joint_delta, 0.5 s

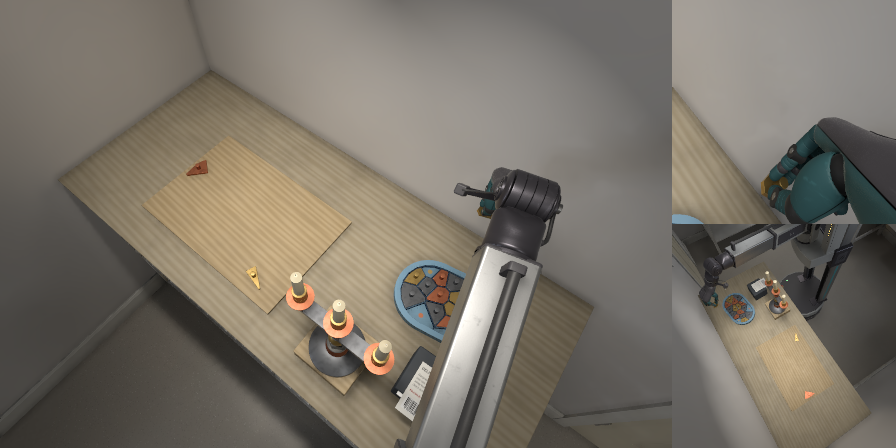R joints -22 102 256 1 -65 -1, 814 327 293, 0 0 -100, 92 39 0, 5, tips 15 37 122, 24 53 121, 6 60 123, -8 30 72, -17 31 65. Torso joints 695. Base. Camera 298 233 971, 34 35 -87, 73 -69 1

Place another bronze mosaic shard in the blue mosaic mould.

R513443500652525247495t499503499i500500500m500498499r500500499l501500501 B500500500
